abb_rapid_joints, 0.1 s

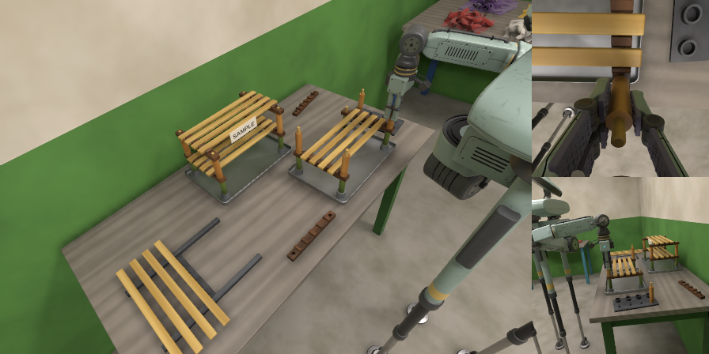R joints 100 104 -74 123 111 -96 16, 533 -220 931, 0 2 -100, 16 -99 -2, 20. Torso joints 615. Base. Camera 99 607 1552, 58 -36 -73, -61 -78 -10
MoveAbsJ [100.3,103.6,-73.7,122.8,111.3,-95.5,16.1], vmax, fine, tool0;
g_MoveTo 19.6;
Set_torso [614.6];
Set_base [0.0,0.0,0.0];

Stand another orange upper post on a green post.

MoveAbsJ [100.3,103.5,-73.9,122.9,111.1,-95.4,16.1], vmax, fine, tool0;
g_MoveTo 0.0;
Set_base [-0.2,-0.1,0.0];
